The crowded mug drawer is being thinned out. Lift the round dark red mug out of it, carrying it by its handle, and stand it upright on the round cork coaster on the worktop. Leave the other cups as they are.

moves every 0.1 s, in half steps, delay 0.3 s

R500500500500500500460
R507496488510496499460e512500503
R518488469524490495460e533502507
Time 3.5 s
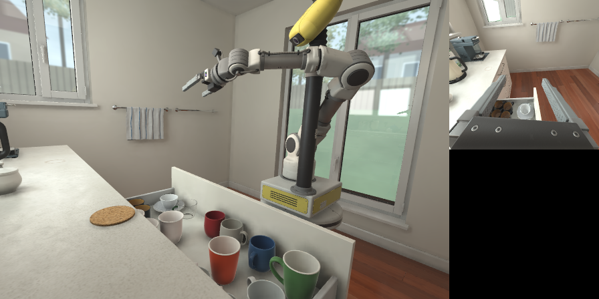C510 R468482471436531570576515563080e594466419

R537476436546480492466e565506512
R554464406569472489500e592520509
R569454383583466488500e614546499
R579452370589462489500
R584452370589462493500
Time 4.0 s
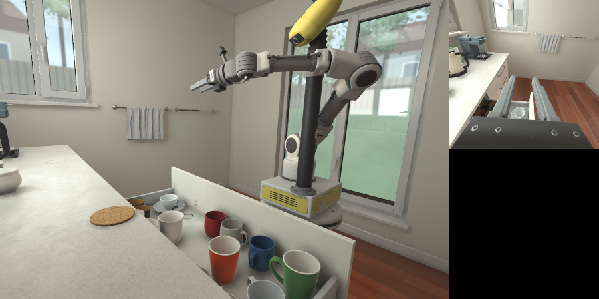C510 R474478461429516568568493573030e605467421

R586454370587462497500
R596454366585462500500
R605458362584460502500
R613464364583460504500e609564572
R619470370582460506500e598556586
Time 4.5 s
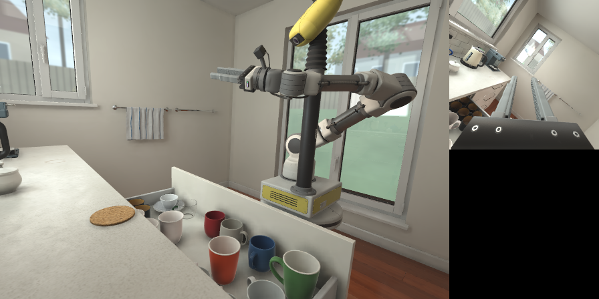C510 R495467429411478539543436564030e635484425

R628478377579458506500e589542606
R636488387579456506500
R648498403578454505500
R656506417578452508500e550510662
R666514436576446509500e538522663
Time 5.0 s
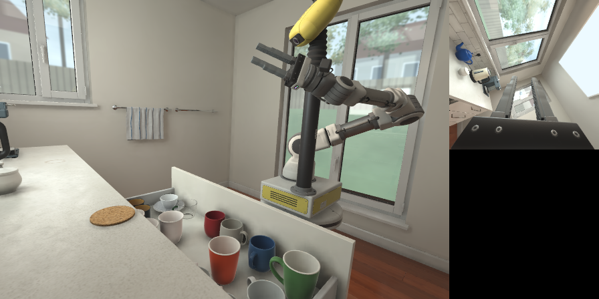C510 R525460398408465485532408521030e658495448

R667522455574442508500e520520662
R665532482570440506500
R661542505566440501500
R649552535563440495500
R632560564561444486500
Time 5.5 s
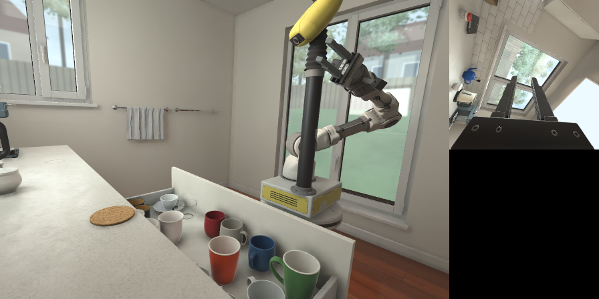C510 R564464384429487430539411477030e666499487

R606570596561448478500
R581574616562456469500
R554574630563462462500
R530572640562468460500
R507572649566474457500
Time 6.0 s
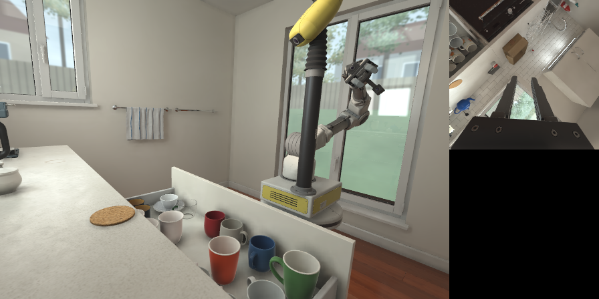C510 R594479401469534411545424454030e655498521

R487570656570482455500
R465566657574490455500
R446564658577496454500
R423560642580508454500e428398468
R401554621579520455500e423380437
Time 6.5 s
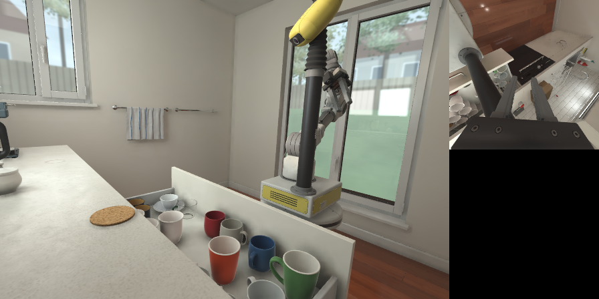C510 R595496438505580441534443425030e638486534

R376552579572536463500e417370404
R356558537562550473500e408370376
R343570500548560484500e397384362
R342578478537564496500e393404358
R340586466527566506500
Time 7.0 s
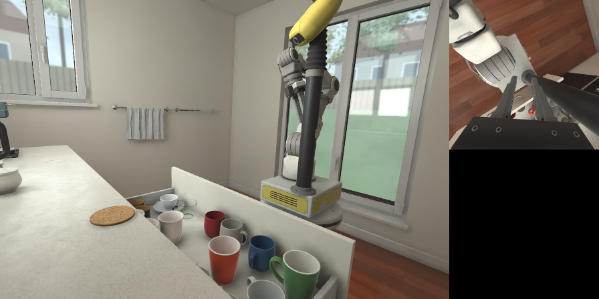C510 R570510463531594490504488401030e619459518

R338592457520568514500
R336596452512572519500
R339600447508576523500
R348606447505576524500
R357616448504578521500
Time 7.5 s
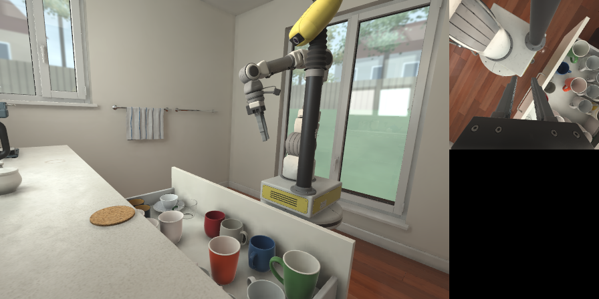C510 R533530455527596495452509413030e591442488

R375628453505578519500
R392644463507580516500
R420654475510574515500e388540422
R446660485512566511500e392550419
R472644496513552510500
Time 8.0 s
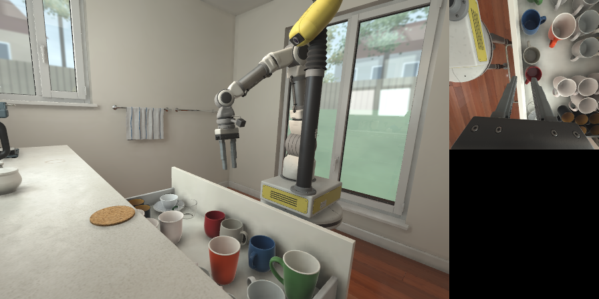C510 R502559444508599491410504457030e562444470

R489614503512536507500
R495574504509522505500
R499534502
R499510502
R498500499499502502500
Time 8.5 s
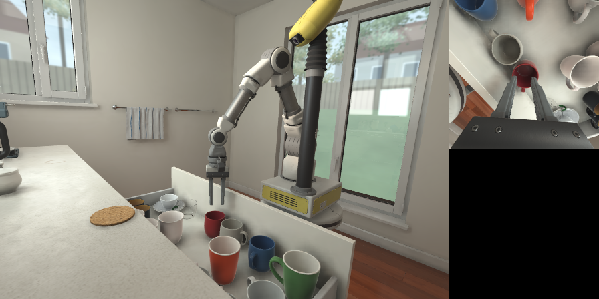C510 R495589443501600500400501493030e542455454

hold
R499502502
R498506503
R498510503
R498512503
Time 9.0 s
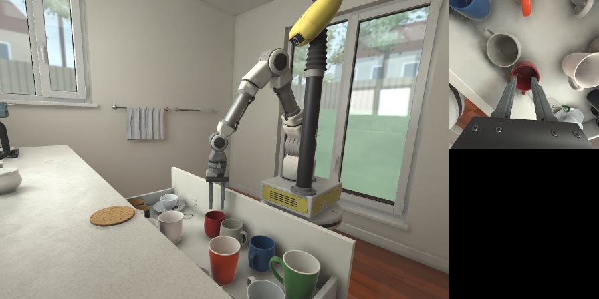C510 R495591443500600500400500495030e541456453

R498512503
R499512506
R497510505
R499512506
R498512503
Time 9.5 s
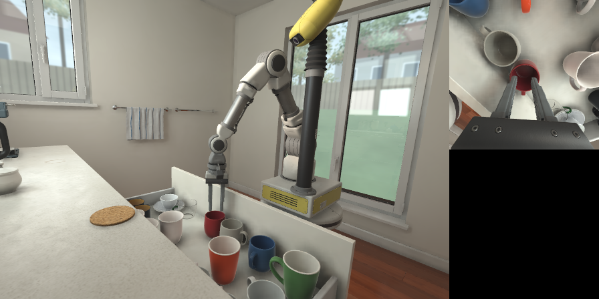C510 R494593444500600500400500495030e539457453

R498512503
R497512505
R497512505
R498512503
R499512502
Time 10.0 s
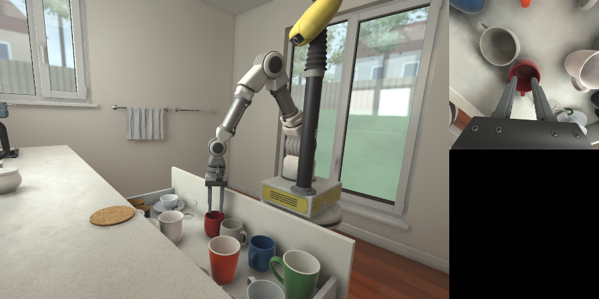C510 R494596445500600500400500495030e537459453

R499512502
R500512500
R500512500
R501512498
R500512500
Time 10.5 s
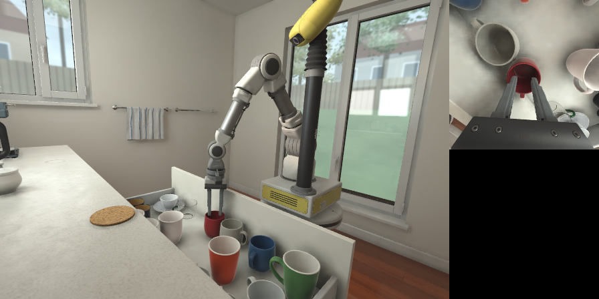C510 R494599446500600500400500495030e534461453

R500508500
R500504500
hold
hold
R500500500500498500524
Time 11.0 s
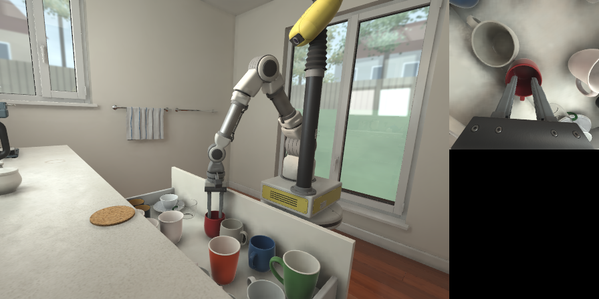C510 R494601446500600500400500495030e533462452

R500500500500496500500
R500500500500490500500
R497500501500486500500
R496500500500476500500
R493500500500468500500
R489500498500462500500
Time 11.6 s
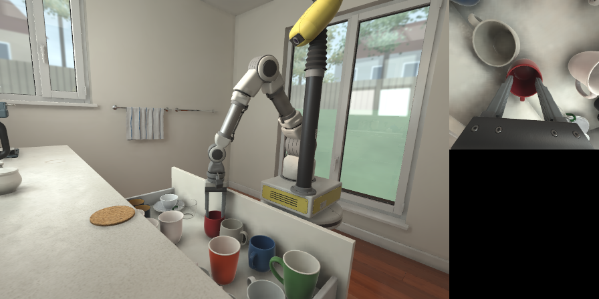C510 R494601446500600500401500490049e532462452

R488500500500462500500
R488500500498462499500
R488500500498462499500
R488500500500462500500
R489500498500462500500
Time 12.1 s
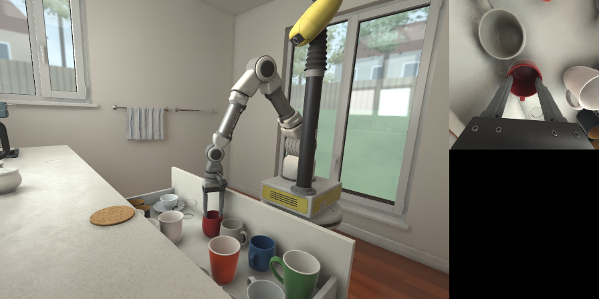C510 R491601446500600500408500461049e530462455

R489500498500462500500
R491500499500466500500
R493500500499478502500
hold
R500500500500498500500
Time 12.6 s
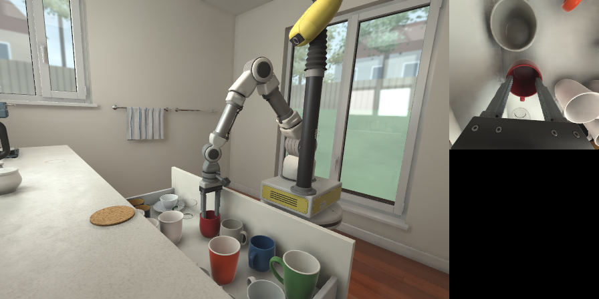C510 R489601446501600500424501434049e528463458

R500500500
hold
hold
R500498500500500500490
R500494500500500500490
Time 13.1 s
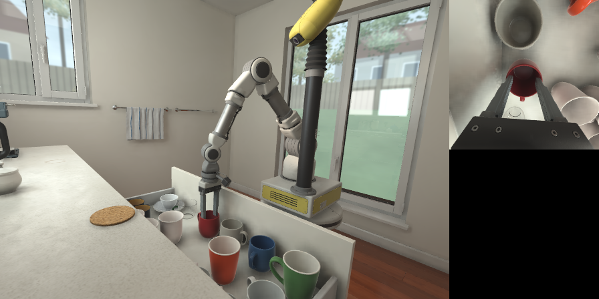C510 R488601446500600500427500431049e528463459

R499472502497500498490
R495454504492498493491
R485448514486498485500
R475460523478498478500
R470478531474500473500
R469492533472500472500
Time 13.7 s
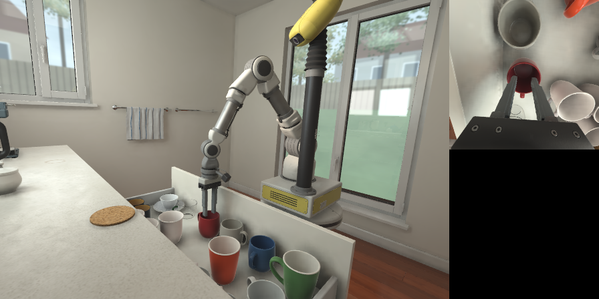C510 R488595447503600497428500431030e530460465

R468502532472500472500
R468506532469500473500
R470512531469500473500
R474520529469500473500
R479536520472500472500
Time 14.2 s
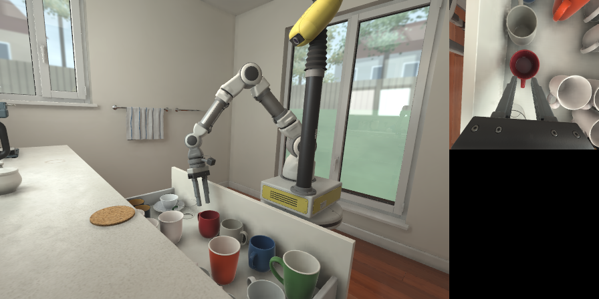C510 R481591454524594476428501430030e518468482

R485550514474500473500
R493558508476500477500
R501556503480500482500
R509546492488500489500
R514536483494500494500
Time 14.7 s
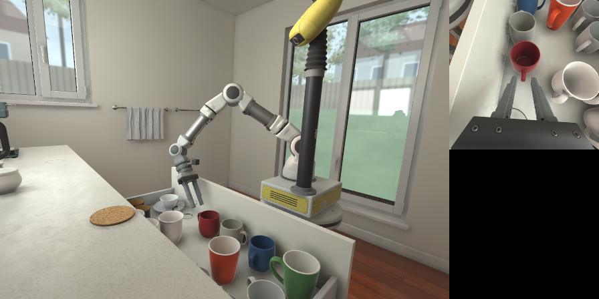C510 R475599459544578455428500430030e504489495

R519528479
R518526480
R512518486
hold
hold
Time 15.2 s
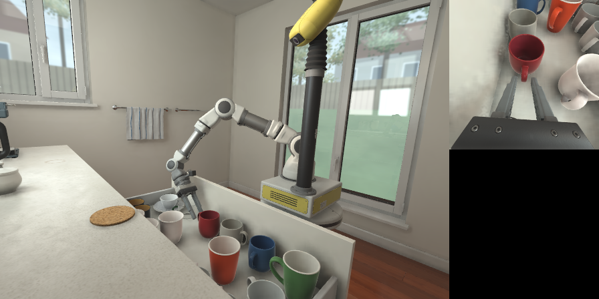C510 R478609457550571449428500430030e500498496

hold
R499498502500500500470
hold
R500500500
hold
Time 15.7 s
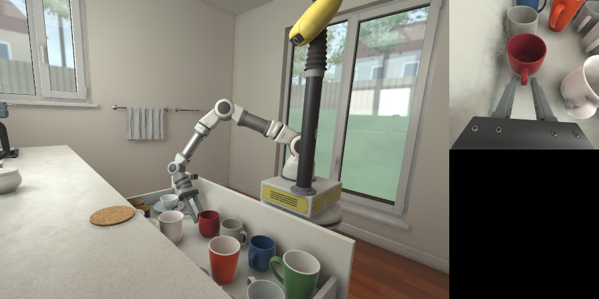C510 R479610455549571449428500430025e500498496

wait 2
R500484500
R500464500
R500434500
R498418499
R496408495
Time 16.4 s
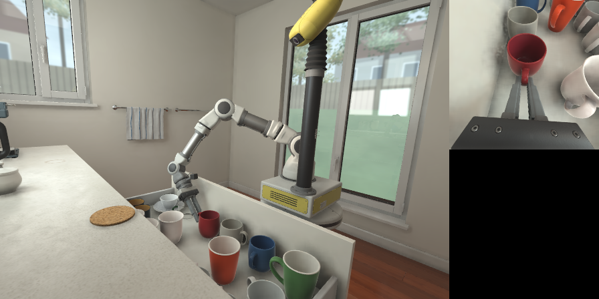C510 R479609455549571450428500430012e501496496

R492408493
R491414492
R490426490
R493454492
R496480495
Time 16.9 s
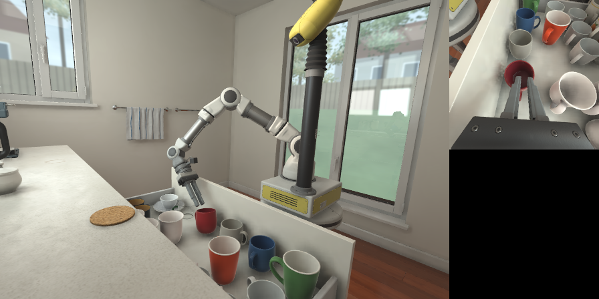C510 R478589455549571450428500430002e508483495

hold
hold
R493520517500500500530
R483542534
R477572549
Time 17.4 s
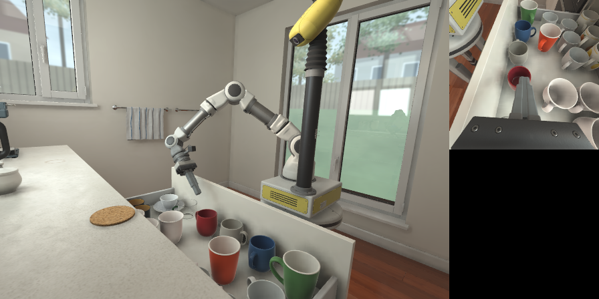C510 R477581453549571449428500430000e510480494

R478590547
R488596530
R498588508
R508566491
R516548484
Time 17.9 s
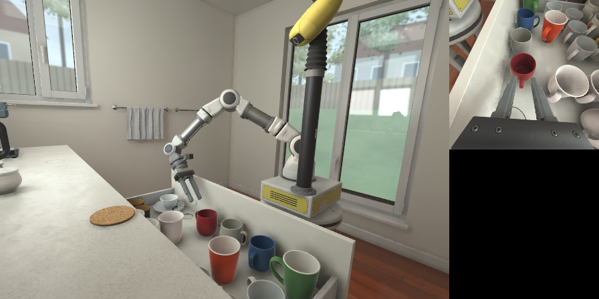C510 R473595462550570449428500430030e503493498

R521534480
R519526479
R512516486
hold
hold
